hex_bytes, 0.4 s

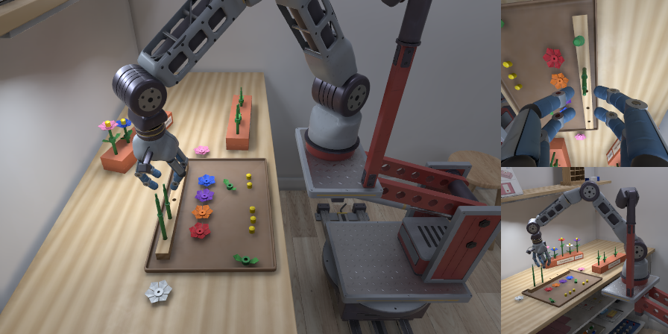R -199 515 629, 1 98 18, -100 1 4, 28, tips 18 -22 147, 18 22 147, -18 23 146, -18 -23 146. Base. Camera 658, 1 60 80, 100 -1 0

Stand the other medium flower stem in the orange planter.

8328038D07FA81980AE5E80085B7FF80079E8018007B0800800850800800800800
